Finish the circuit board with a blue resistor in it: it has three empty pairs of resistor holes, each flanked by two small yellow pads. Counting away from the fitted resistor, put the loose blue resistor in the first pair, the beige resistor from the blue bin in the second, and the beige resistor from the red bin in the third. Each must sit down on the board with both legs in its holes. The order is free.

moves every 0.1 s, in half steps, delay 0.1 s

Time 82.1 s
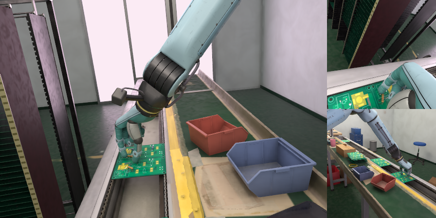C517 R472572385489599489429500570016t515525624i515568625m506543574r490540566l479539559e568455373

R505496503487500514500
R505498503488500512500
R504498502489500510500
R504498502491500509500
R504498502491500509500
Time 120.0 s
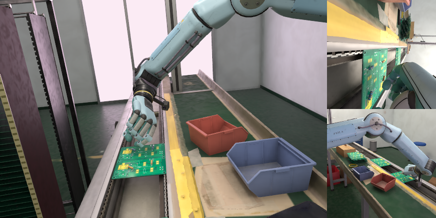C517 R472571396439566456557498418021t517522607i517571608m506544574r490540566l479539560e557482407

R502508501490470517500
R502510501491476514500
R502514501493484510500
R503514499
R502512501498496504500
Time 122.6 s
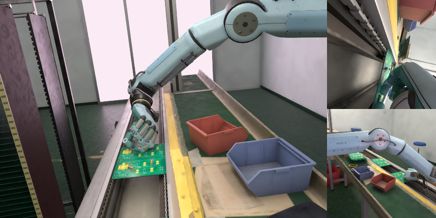C517 R472575396443555439573500432006t517531607i518560609m507544570r490540562l479539556e555496413

Rm500500497r500500497l500500498
hold
Rm500500497r500501498l500501498
Rt501504498i501493496
Rt500501499i500498499m500500501r500500501l500500501
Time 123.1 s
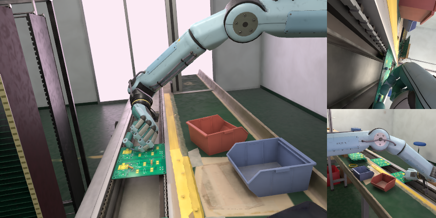C517 R472575396443555439573500432006t517531607i518560609m507544566r491540558l479539553e555496413

Rt500499500i500501500
hold
Rt500498500i500501500
R503500499i499502500
Rt500496501i499505500
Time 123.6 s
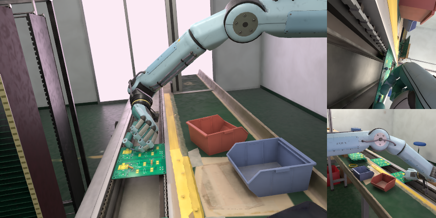C517 R472575396443555439573500432007t517530607i518560608m507544567r491540559l479539554e555496413

Rt500492500i499511500m500500502r500500502l500500502
Rt500491499i498514500m500499505l500500503
Rt501490499i499512499m500500505l500500503
Rt501492500i499508499m500500504r500500502l500500503
Ri500499500m500500503
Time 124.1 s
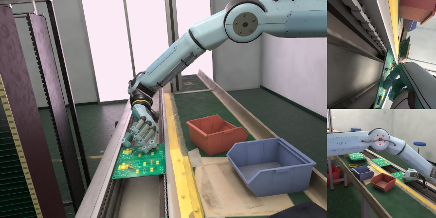C517 R472575396443555439573500432024t516520606i516574608m507543571r491540561l479539556e555496413

Ri500496500r500500502
Rt502499499i501495500r500500502l500500502
Rt502500499
Rr499500502
Rt503501499
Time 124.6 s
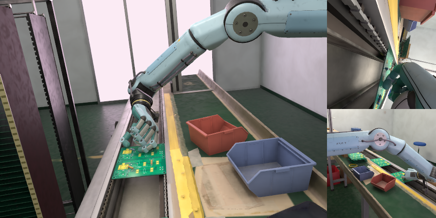C517 R472575396443555439573500432025t516517606i517572607m507543574r490540565l478539560e555496413

Rt503501499
Rt503501499
Rt503501499l501500500
Rt503501500
hold
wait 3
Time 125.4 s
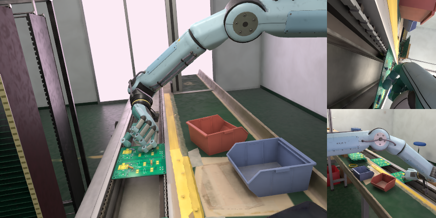C517 R472575396443555439573500432023t518520606i517572607m507543574r490540566l479539560e555496413

hold
Rt502500500
Rt501500501
hold
hold
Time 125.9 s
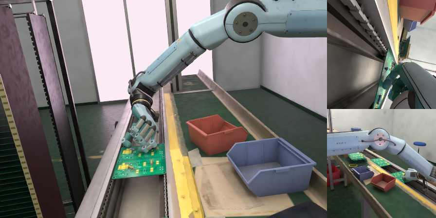C517 R472575396443555439573500432022t517521606i517572607m507543574r490540566l479539560e555496413

hold
hold
hold
R501496498
R503490499t501499501
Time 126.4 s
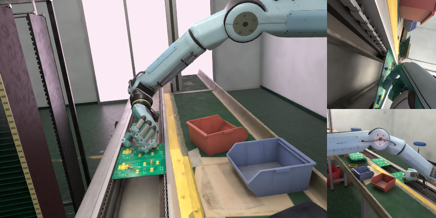C517 R472575396443555439573500432022t517521606i517572607m507543574r490540566l479539560e555496413

R505482498
R510472498501504498500
R512468499503510495500t499501500
R510470498506516492500t499502499
R505478498509524486500
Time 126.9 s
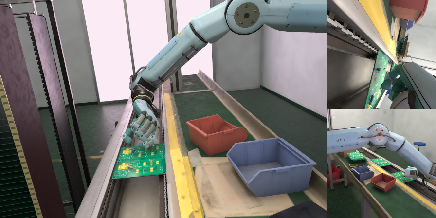C517 R473571396442556441571499430023t518520607i517572607m507543574r490540566l479539560e555491412

R503484497511530481500
R501488498512534479500
R498492499513536477500
R497492497515536478500
R497494497515536478500
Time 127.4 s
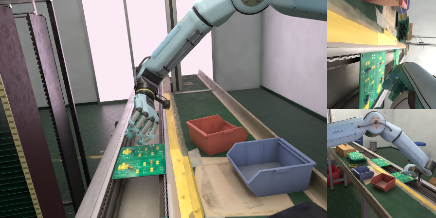C517 R473569397439569460553497415021t517522606i517572607m507543574r490540566l479539560e557479406

R497492497515536478500
R496494498512534479500
R497494497510530483500
R498496499509524486500
hold
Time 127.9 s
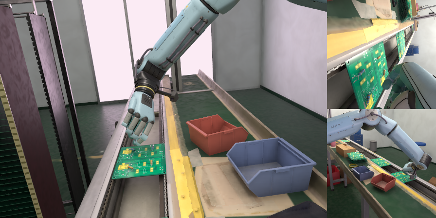C517 R472569397443580481531499405021t517522606i517572607m507543574r490540566l479539560e559472399

hold
hold
hold
R502498501498496504500
R502500501497488507500
R502502501495480511500
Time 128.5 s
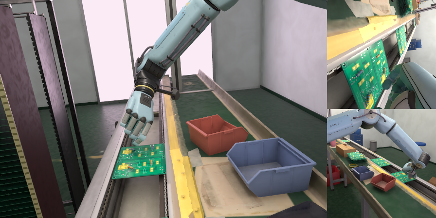C517 R472569397444582484527500404021t517522606i517572607m507543574r490540566l479539560e559470397

R502504501491474516500
R502504501490470517500
R501504503487466518500
R501504503486464520500
R501504503485464522500
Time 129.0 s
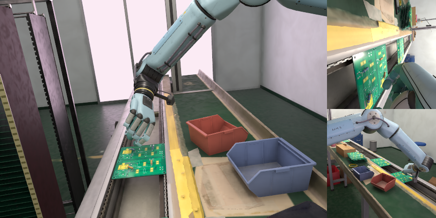C517 R472570397441574469544498410021t517522606i517572607m507543574r490540566l479539560e558476403

R501506503487466523500
R501506503488466521500
R499508502489466519500
R499510502490470517500
R499512502491476514500
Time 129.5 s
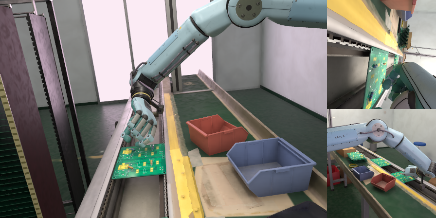C517 R471571396441561447566498425021t517522606i517572607m507543574r490540566l479539560e556488410

R500512500493482510500
R501514498
R502512501
R503510499499498502500
R502506501
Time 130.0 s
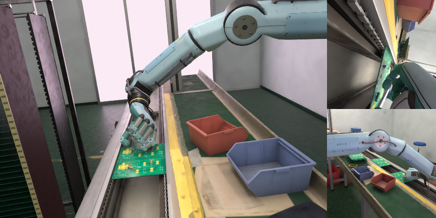C517 R471574396445555437575500434021t517522606i517572607m507543574r490540566l479539560e555498414

hold
hold
Rt500500501
hold
hold
